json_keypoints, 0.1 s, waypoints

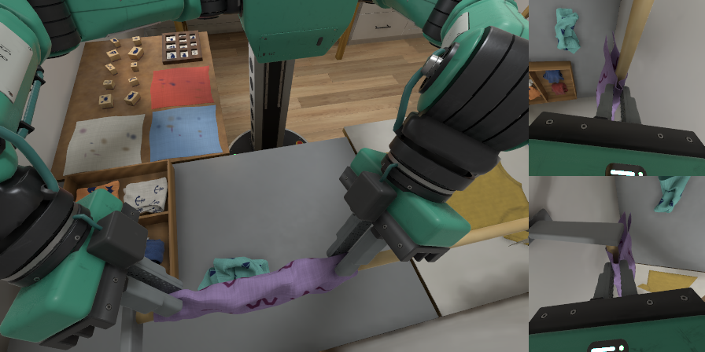R 775 -368 424, 31 42 -85, -94 0 -34, 11. L 782 -168 421, 30 -43 -85, 94 0 33, 12. Base. Camera 826 -283 719, -50 15 -85, 24 97 3
{"right": {"points": [737.8, -418.1, 526.1, 790.0, -368.3, 428.9, 760.9, -368.2, 418.3]}, "left": {"points": [746.3, -116.4, 523.3, 797.2, -167.5, 426.1, 766.9, -167.7, 415.6]}, "base": [0.0, 0.0, 0.000]}

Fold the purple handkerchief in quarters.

{"right": {"points": [739.0, -418.3, 528.0, 789.0, -368.4, 429.9, 761.7, -368.3, 420.3]}, "left": {"points": [745.4, -117.1, 523.9, 795.4, -167.8, 426.2, 767.3, -168.1, 416.5]}, "base": [0.5, -0.3, 0.000]}
